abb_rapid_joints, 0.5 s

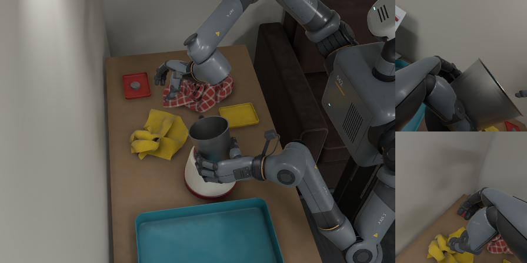R joints 131 53 -117 87 -95 88 -42, 631 -178 313, 45 -3 -89, 14 -99 10, 48, tips 17 14 123, 26 79 124, 6 79 124, -13 40 66. L joints 20 25 -15 137 27 -73 95, 552 60 287, 28 -88 -38, -93 -34 9, 90, tips 16 24 117, 27 -83 125, 6 -82 126, -16 -83 121. Torso joints 590. Camera 769 745 1241, -16 -62 -77, -97 24 1
T_ROB_R: MoveAbsJ [130.5,53.3,-116.9,87.0,-94.6,88.3,-42.1], vmax, fine, tool0;
T_ROB_R: g_MoveTo 48.3;
T_ROB_R: Set_thumb [16.5,14.4,123.1];
T_ROB_R: Set_index [26.5,79.1,124.2];
T_ROB_R: Set_middle [5.6,79.2,124.3];
T_ROB_R: Set_ring [-13.1,40.0,66.2];
T_ROB_L: MoveAbsJ [19.8,25.0,-15.1,137.0,27.3,-73.3,95.0], vmax, fine, tool0;
T_ROB_L: g_MoveTo 90.0;
T_ROB_L: Set_thumb [15.8,24.1,117.0];
T_ROB_L: Set_index [26.8,-82.7,125.2];
T_ROB_L: Set_middle [5.6,-82.0,126.0];
T_ROB_L: Set_ring [-15.8,-83.2,121.5];
Set_torso [590.4];

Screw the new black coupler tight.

T_ROB_R: MoveAbsJ [130.3,58.9,-119.6,84.1,-106.2,79.8,-38.1], vmax, fine, tool0;
T_ROB_R: g_MoveTo 47.9;
T_ROB_R: Set_thumb [16.5,14.7,123.0];
T_ROB_R: Set_index [26.2,78.9,124.2];
T_ROB_R: Set_ring [-13.3,40.1,65.5];
T_ROB_L: MoveAbsJ [12.0,16.8,-25.4,132.1,26.3,-50.2,87.3], vmax, fine, tool0;
T_ROB_L: g_MoveTo 75.1;
T_ROB_L: Set_thumb [15.8,0.8,124.7];
T_ROB_L: Set_index [24.8,-56.7,120.2];
T_ROB_L: Set_middle [5.6,-65.8,122.0];
T_ROB_L: Set_ring [-16.8,-77.2,120.9];
